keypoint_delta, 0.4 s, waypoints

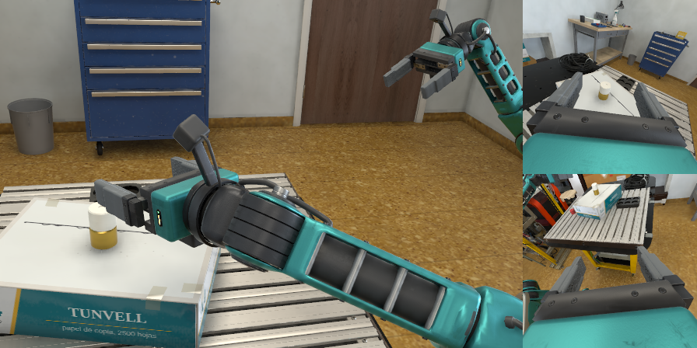R 326 305 1082, -74 44 -51, -55 5 83, 94. L -124 296 566, -68 16 72, 73 0 69, 94. Camera 527, 3 44 90, 100 -6 0

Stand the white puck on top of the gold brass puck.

R500500500500500500500500500 L514487483501500501501501502
